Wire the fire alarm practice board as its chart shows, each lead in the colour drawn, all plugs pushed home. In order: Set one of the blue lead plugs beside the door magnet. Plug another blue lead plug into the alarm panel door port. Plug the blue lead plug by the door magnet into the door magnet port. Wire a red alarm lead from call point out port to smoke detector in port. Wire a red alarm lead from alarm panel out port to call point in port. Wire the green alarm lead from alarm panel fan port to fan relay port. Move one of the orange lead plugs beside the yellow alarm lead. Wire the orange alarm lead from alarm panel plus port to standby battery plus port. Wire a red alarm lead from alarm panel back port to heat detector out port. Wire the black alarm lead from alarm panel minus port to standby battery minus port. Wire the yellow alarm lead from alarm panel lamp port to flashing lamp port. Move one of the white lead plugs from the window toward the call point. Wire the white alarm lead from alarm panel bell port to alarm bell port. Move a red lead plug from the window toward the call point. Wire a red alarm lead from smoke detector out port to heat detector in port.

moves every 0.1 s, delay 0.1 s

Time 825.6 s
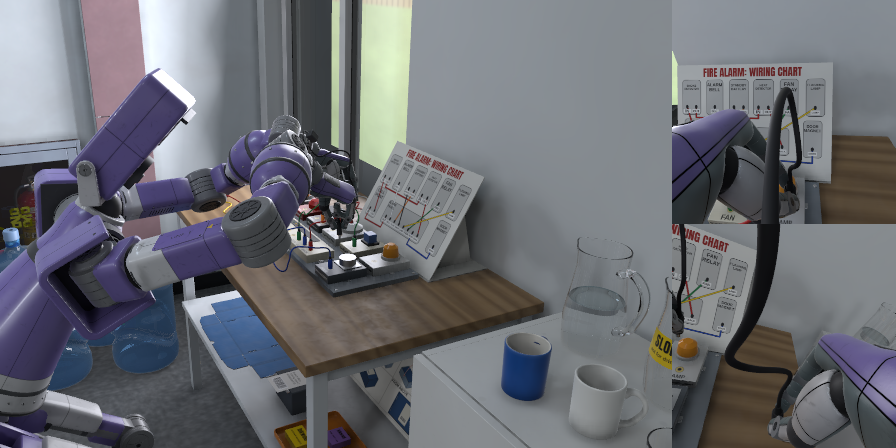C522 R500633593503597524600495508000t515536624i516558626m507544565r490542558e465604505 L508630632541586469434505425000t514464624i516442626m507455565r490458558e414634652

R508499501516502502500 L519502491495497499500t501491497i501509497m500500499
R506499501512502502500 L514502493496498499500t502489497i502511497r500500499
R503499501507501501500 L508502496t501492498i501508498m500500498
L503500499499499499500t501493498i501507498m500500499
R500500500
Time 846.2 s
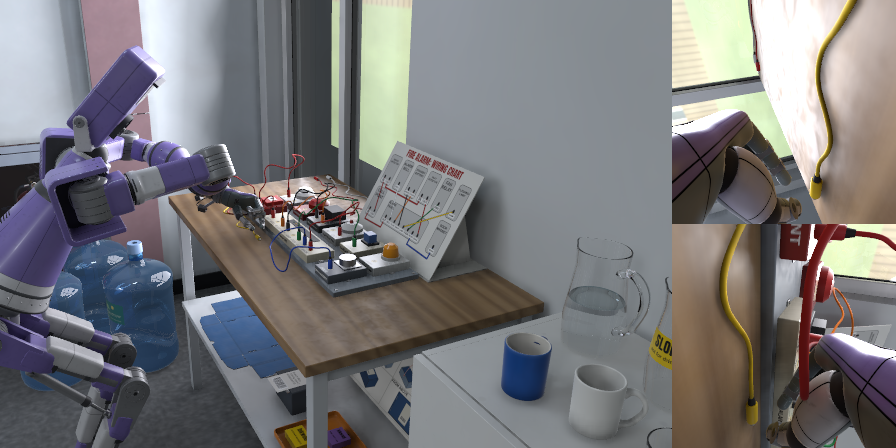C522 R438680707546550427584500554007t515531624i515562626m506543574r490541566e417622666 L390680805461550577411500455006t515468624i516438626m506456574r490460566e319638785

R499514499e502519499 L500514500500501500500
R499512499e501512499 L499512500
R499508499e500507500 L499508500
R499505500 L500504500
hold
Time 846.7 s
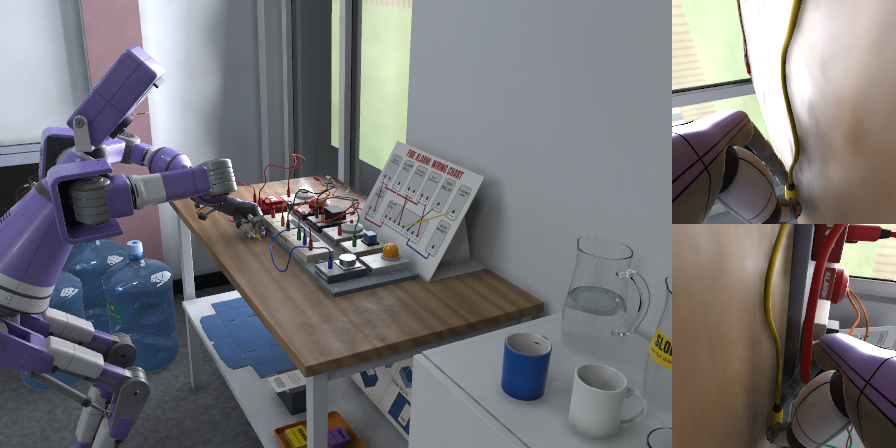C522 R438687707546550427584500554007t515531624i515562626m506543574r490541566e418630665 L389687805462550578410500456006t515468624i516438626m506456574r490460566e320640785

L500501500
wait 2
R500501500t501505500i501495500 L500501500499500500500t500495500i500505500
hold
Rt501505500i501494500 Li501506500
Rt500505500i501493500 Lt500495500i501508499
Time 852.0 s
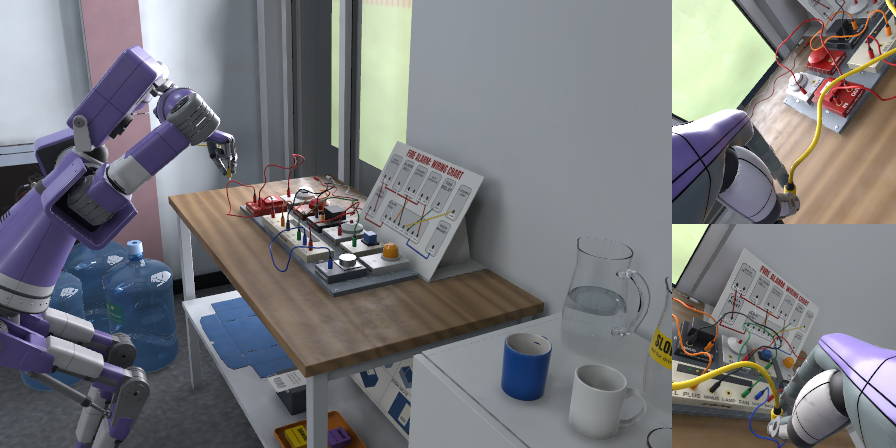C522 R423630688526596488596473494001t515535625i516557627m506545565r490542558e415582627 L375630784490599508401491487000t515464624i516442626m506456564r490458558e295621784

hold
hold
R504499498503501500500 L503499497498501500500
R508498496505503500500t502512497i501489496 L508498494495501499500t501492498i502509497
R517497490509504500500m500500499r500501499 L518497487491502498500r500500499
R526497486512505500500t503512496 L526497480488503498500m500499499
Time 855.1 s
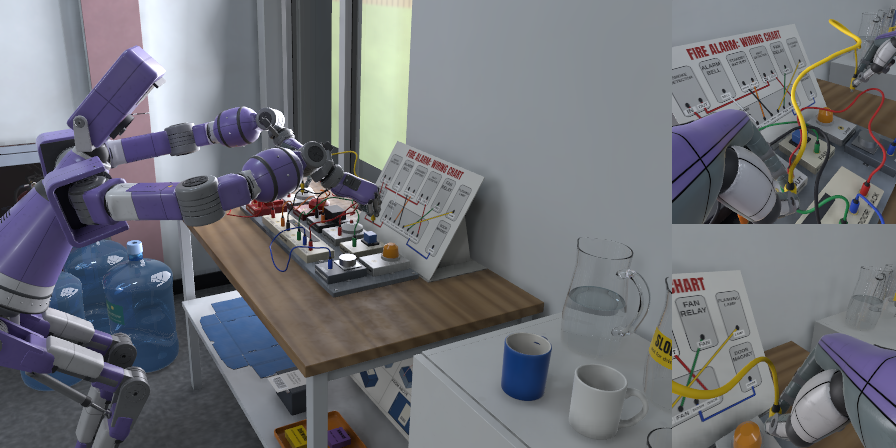C522 R520647643531586541587491452000t518536625i516556626m506545563r490543556e424620590 L473647702499586449400502506000t515463624i516443626m507455563r490457556e379624744

R500533500t500512496 L493533489e494518510
R499521500t498512496i501487496 L492521488
R499512500 L493513490i502509497
R500505500 L496505494
L499502498499500500500i502511496
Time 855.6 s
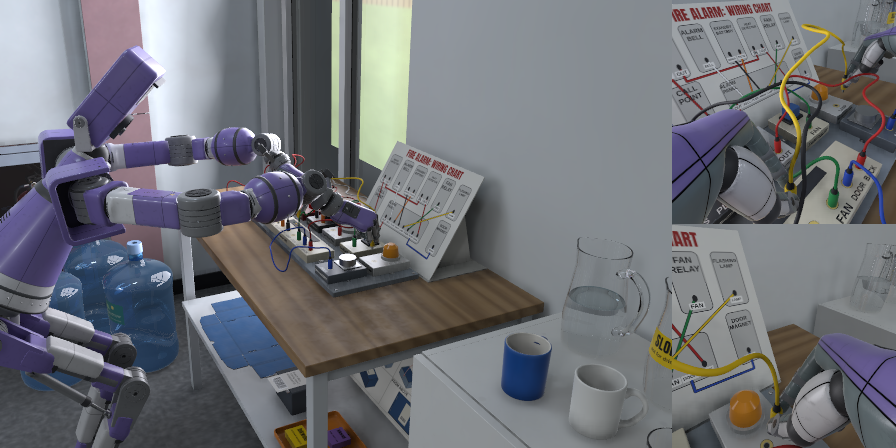C522 R520663643531586541587491452000t515537625i516558627m506545562r490543556e423626588 L470662697499586450400502506000t515464624i516442626m507455563r490457556e377633748

hold
hold
hold
hold
hold
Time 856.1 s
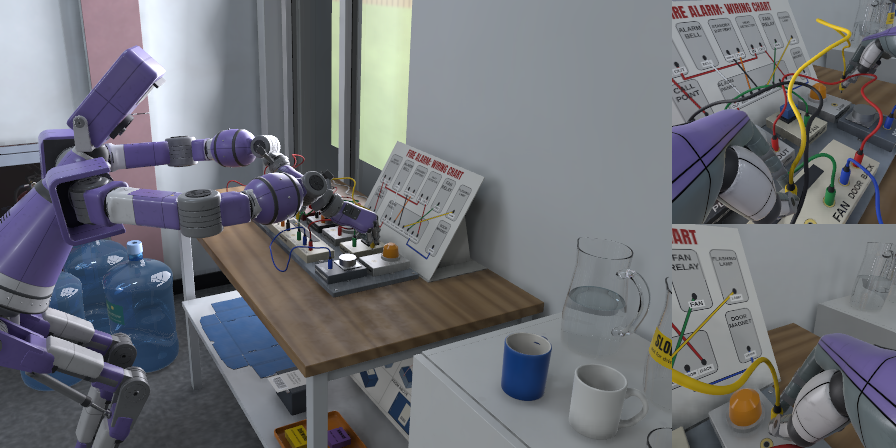C522 R520663643531586541587491452000t515537625i516558627m506545562r490543556e424626588 L470663697499586449400502506000t515464624i516443626m507455563r490457556e376634749

hold
hold
hold
hold
R501504502 L497505495500500502500
R503510504 L495510491500500504500
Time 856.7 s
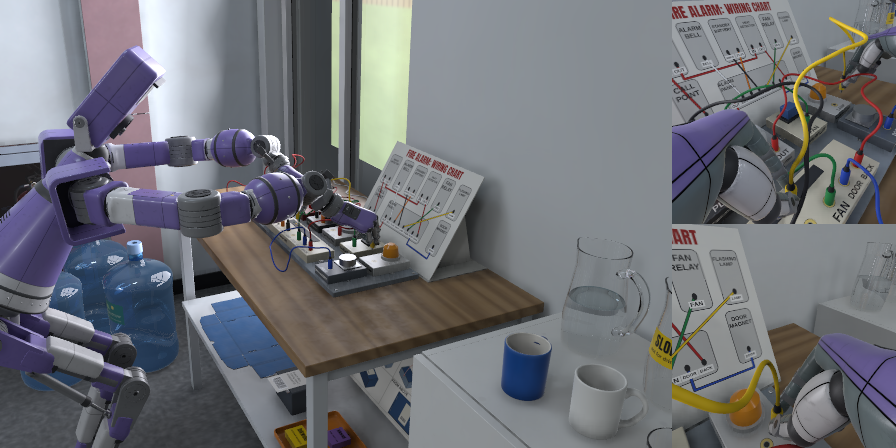C522 R520663643531586541587491452000t515537625i516558627m506545562r490543556e424626588 L470663697499586449400502506000t515464624i516443626m507455563r490457556e376634748

R504514505499500500500 L494514489
R504514504 L494514490
R502512503 L496512494500500501500
R500509501 L498509497
R500505500 L500506499
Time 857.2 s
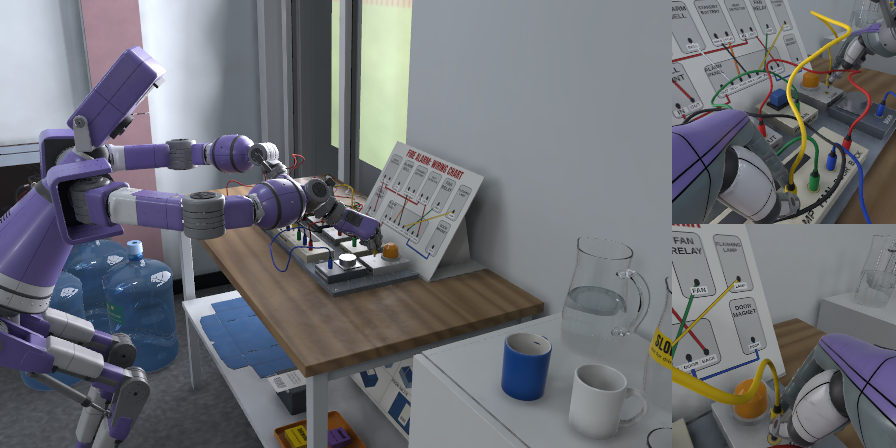C522 R522669645531586540588491453000t515537625i516558627m506545562r490543556e425628591 L467669692496586449400498506000t515464624i516443626m507455563r490457556e376636748

hold
hold
R500500500
hold
hold
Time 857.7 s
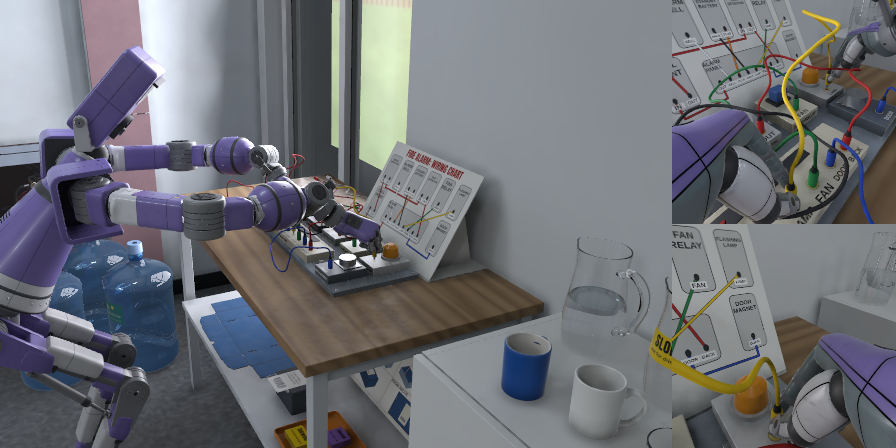C522 R522670645531586540587490452000t515537625i516558627m506545562r490543556e425629591 L467670692495586449400498506000t515464624i516443626m507455563r490457556e377637748

hold
hold
hold
hold
hold
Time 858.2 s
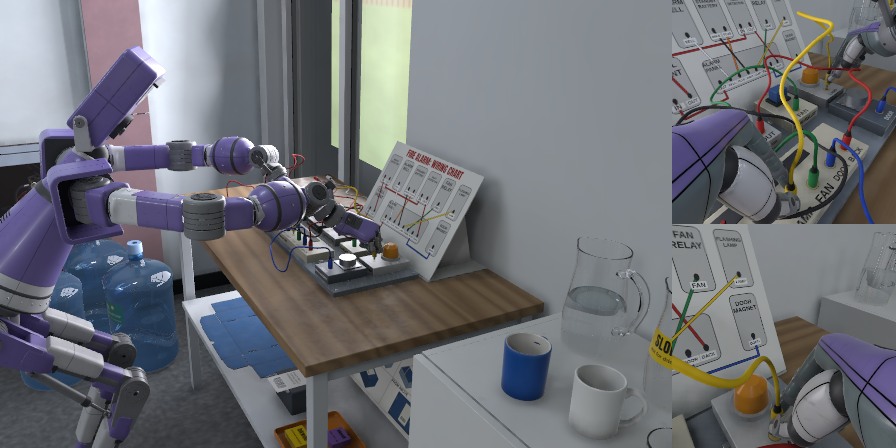C522 R522670645531586540587490452000t515537625i516558627m506545562r490543556e425629591 L467670692495586449400498506000t515464624i516443626m507455563r490457556e377637748

R500501500 L500501500499500499500
R500503500 L499503500
R500504500 L499504500500500499500
R500504500 L500504500
R500504500 L500505500
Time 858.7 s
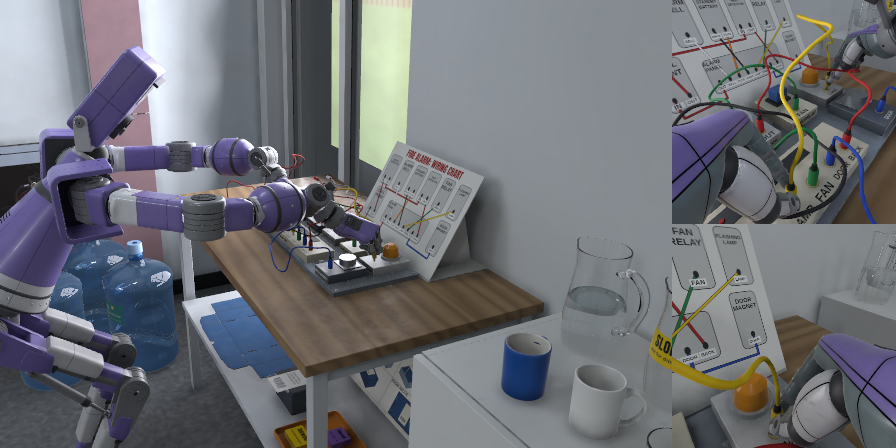C522 R522671645531586540587490452000t515537625i516558627m506545562r490543556e425629591 L467671692496586449400499506000t515464624i516443626m507455563r490457556e376638749

R500505500 L500506500t501489496i502512496
R500506500 L500506500t501487496i502514496
R501506500t501514496i503484495 L500507500t501485495i502516494
R501506500t501516495i503482494 Lt501484494i503518493
Rt502518494i504480493 Lt501481493i503520492
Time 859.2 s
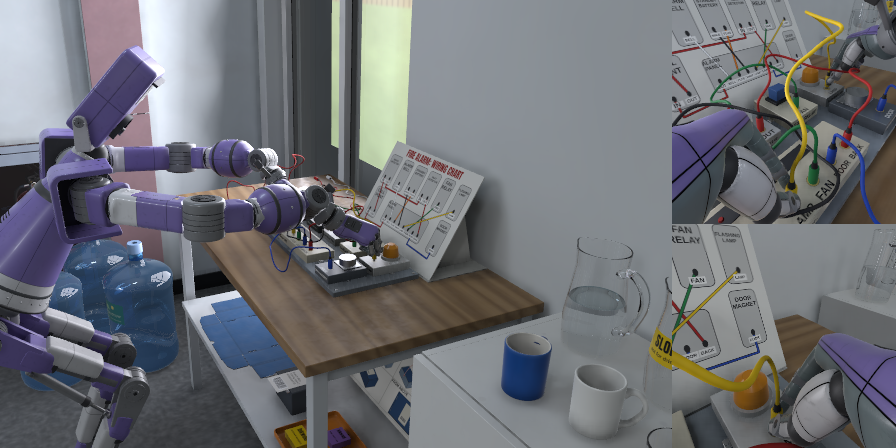C522 R522672645532586540587490452000t515537625i516557627m506545562r490543556e425630591 L467672692497586448400500506000t516464624i516443626m507455563r490457556e376639749

Rt502520492i504478491 Lt501479492i503521491
Rt502523492i503476490
Rt502523491i503475489
hold
hold
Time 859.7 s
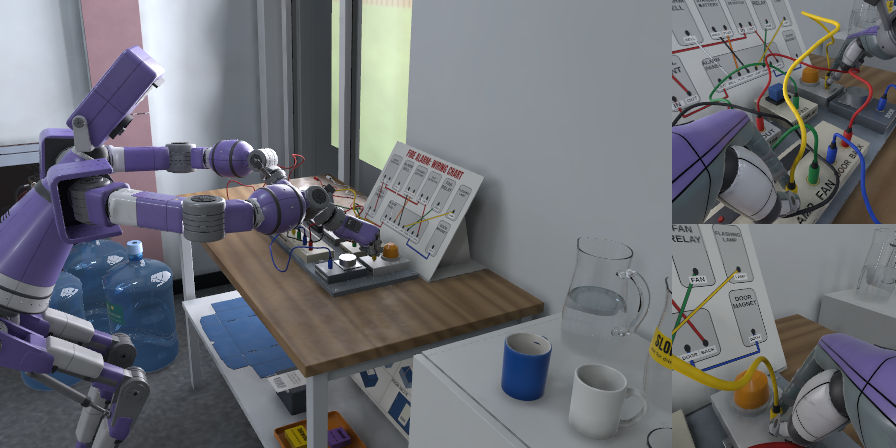C522 R522673645532586540587490452000t515537625i516557627m506545562r490543556e425630591 L467673692497586448400500506000t516463624i516443626m507455563r490457556e376639749

hold
R500507499501500500500t503526489i505474488 L500507501498500500500t501478491i504523490
R500509498503500500500t503527488i505472487 L500509502497500500500t502476490i505524489
R500511498502500500500 L500510501i504525488
R501512500 L501511500499500501500
R501513500 L500512500
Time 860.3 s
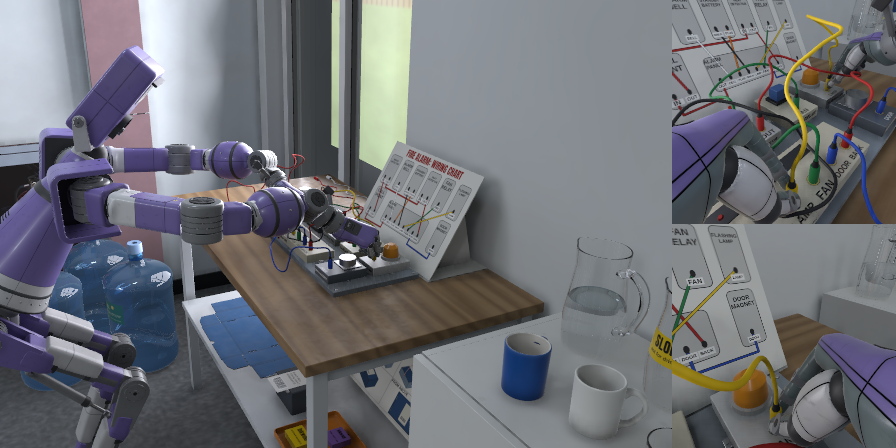C522 R522673644533584543587491452000t515538625i517557627m506545562r490543556e424631590 L467673692498584446400501506000t517463624i516444626m507455563r490457556e375640749

R501515500 L500513500
hold
hold
R501506500 L500508500
R501502500 L500504500
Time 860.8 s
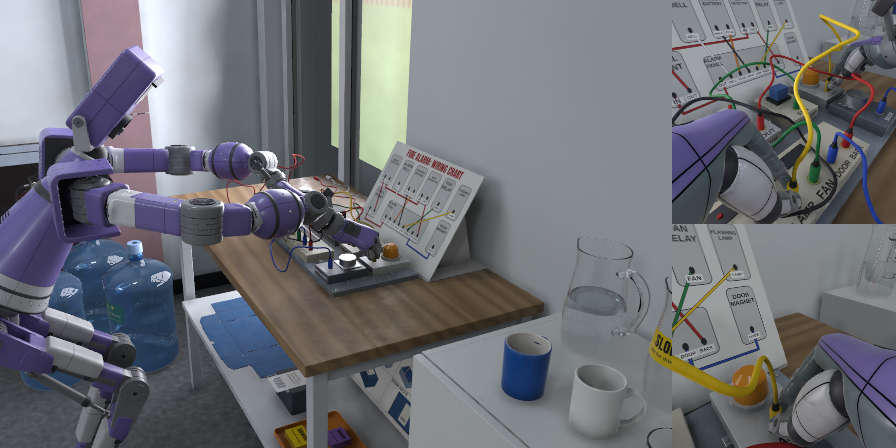C522 R522675644533584543587491452000t515538625i517557627m506545562r490543556e424631590 L467673692498583445400501506000t517463624i517444626m507455563r490457556e375641749

R501501500 L500503500
R500502500
hold
hold
L500502500t500478491i503522490m500500501r500500501
L501500500t499489496i501511495m500500502r500502504
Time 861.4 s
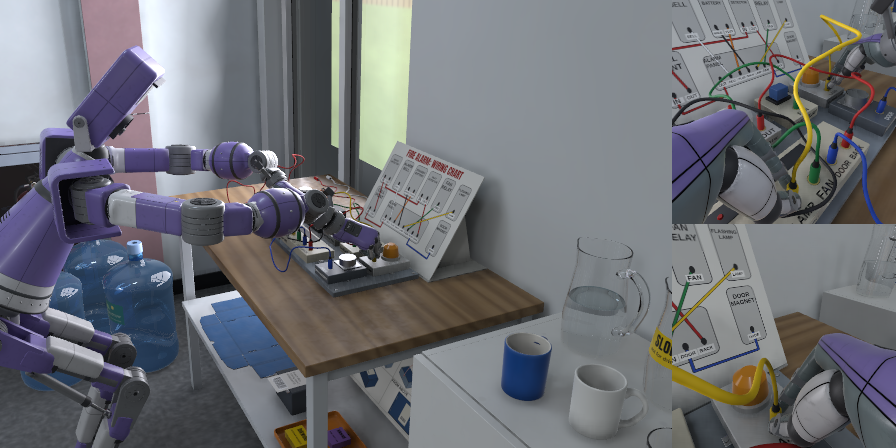C522 R522674645532584543587491452000t515538625i517557627m506545562r490543556e424631590 L467673692497584445400500506000t517463624i517444626m507455563r490457556e375641749

Lt498501499i499499499m500501506r500502508
Lt499505500i499495500m500502507r500500507
Lt499505500i499495500m500501505r500501506
L500500500501500500500t499504501i499496500e500495501
L500500499502500500500t499504501i499498500m500500502
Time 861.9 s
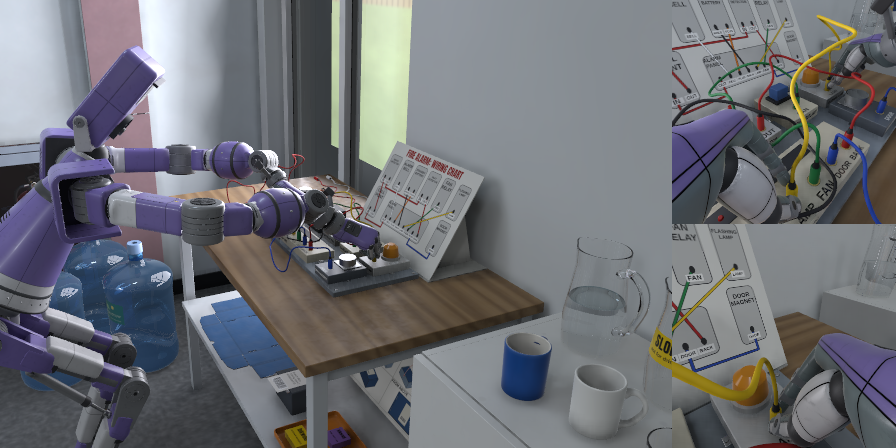C522 R522674645532584543587491452000t515538625i517557627m506545562r490543556e424631590 L467673692496584446400500506005t516467624i516438625m507457570r490459565e376640749

L500500499503500500500m500500502
L499501498503500500500t499502500i500501500m500500502
Li500501500m500500502
L500500499501500499500
hold
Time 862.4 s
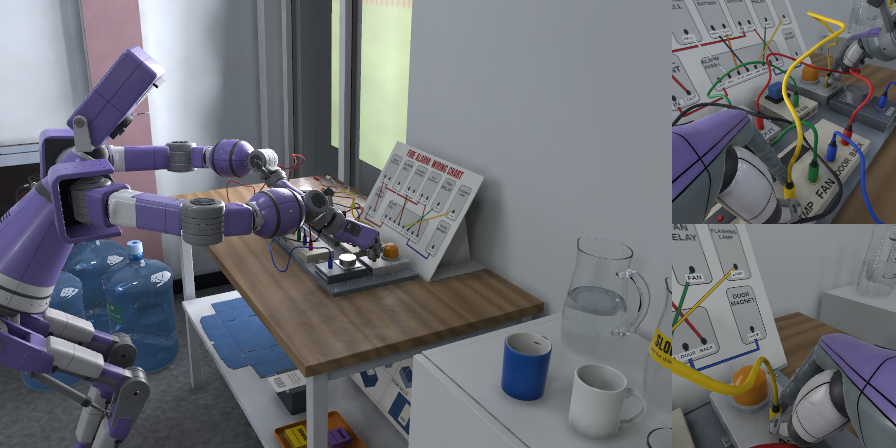C522 R522674645532584543587491452000t515538625i517557627m506545562r490543556e424631590 L467673692497586449400499506007t515469624i515438625m507457573r490460566e376638749

hold
hold
Lt499500500
hold
L500502501t499500500
Lt501500500
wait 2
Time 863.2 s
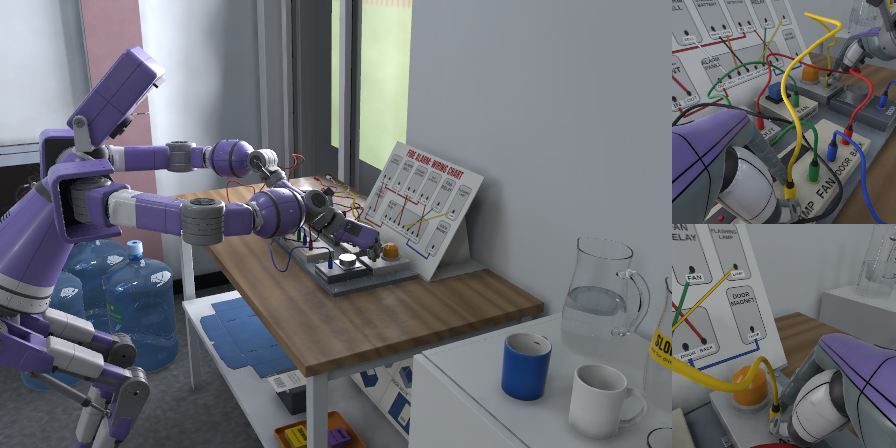C522 R522674645532584543587491452000t515538625i517557627m506545562r490543556e424631590 L467673692497586450400500506006t515469624i515438625m507457574r490460566e376638749

Lt499500500
L500498500
L501495499
L502492498501500501500
L502491498
L501493498
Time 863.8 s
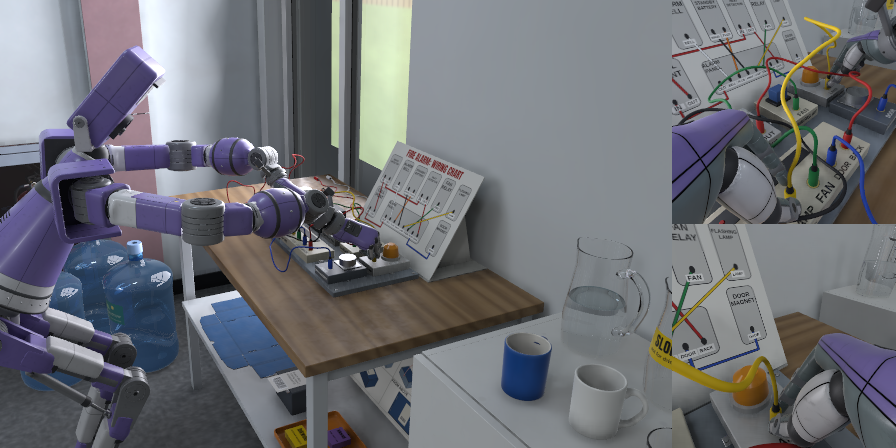C522 R522674645532584543587491452000t515538625i517557627m506545562r490543556e424631590 L467671692496587450400499506006t515468624i515438625m507457574r490460566e376637748

L500497499
hold
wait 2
Lt500495500i500505500
hold
Li501506500
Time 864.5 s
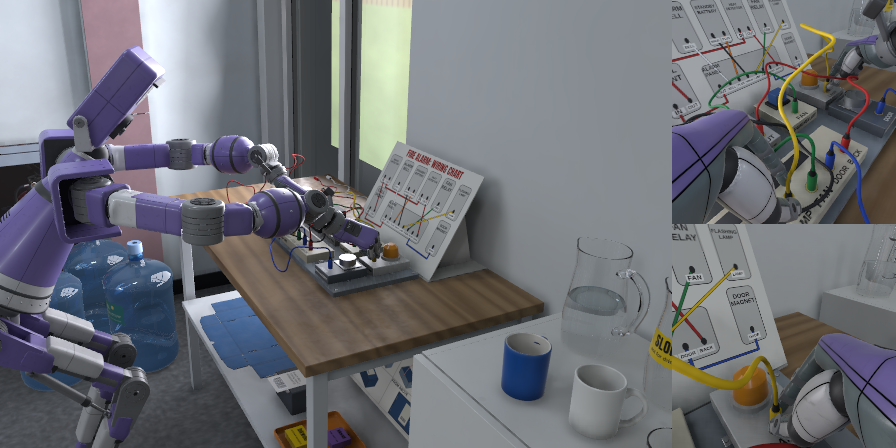C522 R522674645532584543587491452000t515538625i517557627m506545562r490543556e424631590 L467669691496587450400499506004t515467624i515439626m507457574r490460566e377636748

Lt501496500i501506500
Lt500496500i500505500
Lt500499499i500503499
Lt501492498i502509497m500500499r500500499
Lt501487496i502513495m500500497r500500497
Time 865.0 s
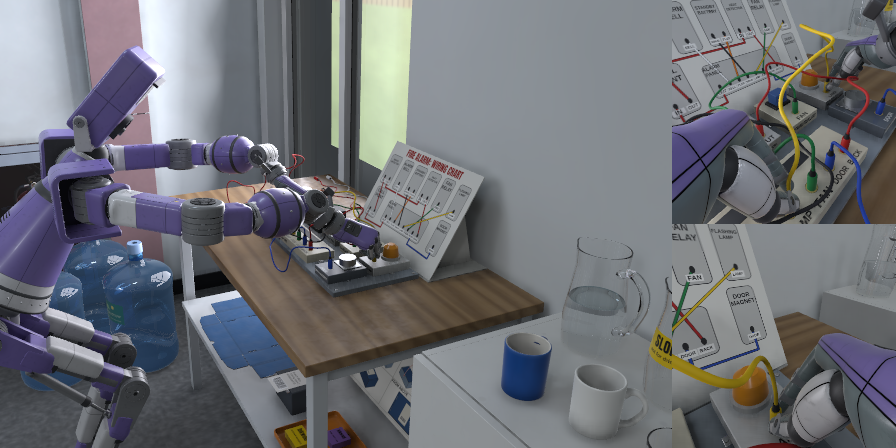C522 R522674645532584543587491452000t515538625i517557627m506545562r490543556e424631590 L467669691496587450400499506000t515464625i516445626m507457574r490460566e377636748

Lt501486496i502514495
Lm500500497r500500497
Lm500500497r500500497
Lm500500497r500500497
Lm500500497r500500497
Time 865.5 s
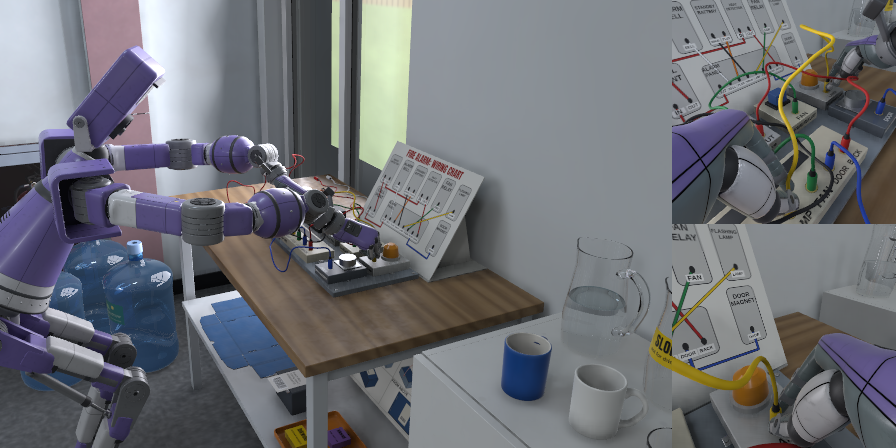C522 R522674645532584543587491452000t515538625i517557627m506545562r490543556e424631590 L467669691496587450400499506000t515462625i516446626m507456569r490460562e377636748

hold
Lm500500497r500499497
hold
L500501500t502484494i503517493m500499497
L500503501t502483494r500499499
L500504501i503518493
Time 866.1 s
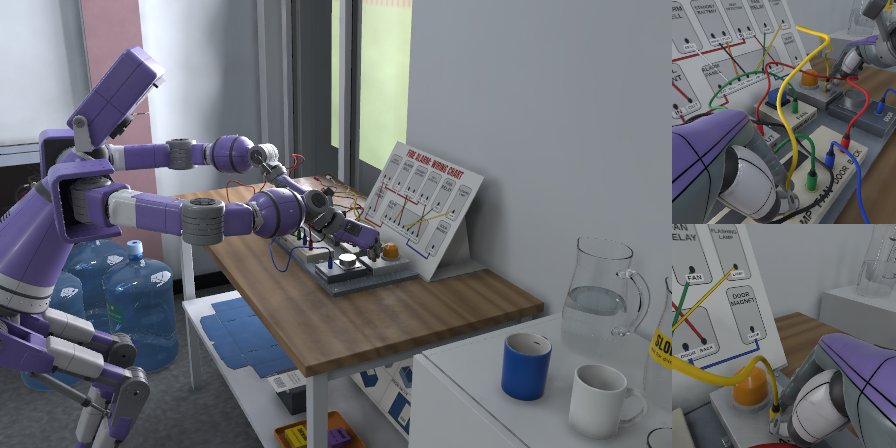C522 R522674645532584543587491452000t515538625i517557627m506545562r490543556e424631590 L467669691496587450400499506000t515462624i516446626m507456564r490459557e377636748

L500506501r499499499
L500509500
L500510500
L500511500500500500500r500499500
L500513500
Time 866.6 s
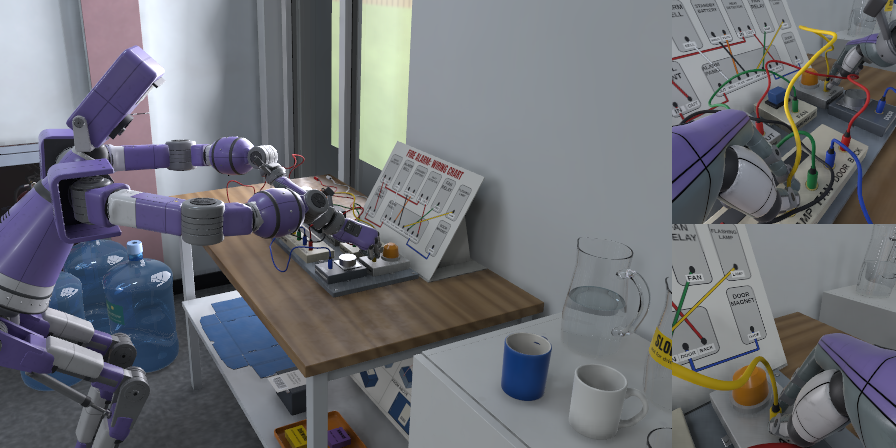C522 R522674645532584543587491452000t515538625i517557627m506545562r490543556e424631590 L467670692497587450400500506000t517460624i522450625m507455563r489458556e376637748

L500514500
L501510501
hold
hold
hold
